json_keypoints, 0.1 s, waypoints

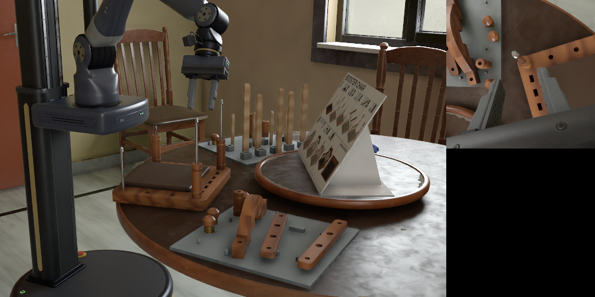R 576 -276 260, 7 -43 -90, -99 -15 0, 41. Base. Camera 1184 -1518 535, -39 88 -27, 91 40 1
{"arm": {"points": [567.5, -223.7, 368.3, 606.2, -270.9, 260.6, 545.7, -280.3, 260.3]}, "base": [0.0, 0.0, 0.000]}

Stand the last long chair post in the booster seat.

{"arm": {"points": [554.1, -147.8, 383.7, 593.8, -196.5, 277.0, 533.4, -206.4, 276.6]}, "base": [0.1, 0.8, 0.001]}
